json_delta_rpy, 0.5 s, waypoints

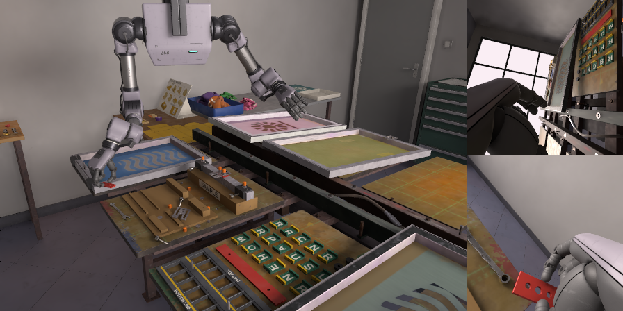R 409 -343 64, 2 2 -100, 67 -75 0, 13, tips 15 26 109, 22 63 110, 5 44 64, -12 42 58, -28 39 52. L 427 413 282, 42 53 -74, -90 36 -26, 96, tips 15 12 123, 26 -105 124, 5 -106 125, -16 -106 122, -40 -102 103. Base. Camera 1728 -179 668, -90 23 -36, 25 97 0

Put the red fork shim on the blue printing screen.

{"right": {"position": {"x": -188.5, "y": -76.5, "z": 27.9}, "rotation": {"roll": 0.8, "pitch": -0.1, "yaw": -21.6}, "grip": 0.00, "thumb": {"thumb_x": 0.6, "thumb_y": 4.9, "thumb_z": -1.5}, "index": {"index_x": 0.0, "index_y": -4.6, "index_z": -2.1}, "middle": {"middle_x": 0.0, "middle_y": 0.1, "middle_z": 0.0}, "ring": {"ring_x": 0.1, "ring_y": 0.0, "ring_z": -0.1}, "little": {"little_x": 0.2, "little_y": 0.1, "little_z": -0.1}}, "left": {"position": {"x": -0.2, "y": -0.2, "z": -0.1}, "rotation": {"roll": 0.1, "pitch": 0.0, "yaw": 0.0}}, "base": {"forward": 0.1, "left": 0.1, "turn_left": 0.0}}
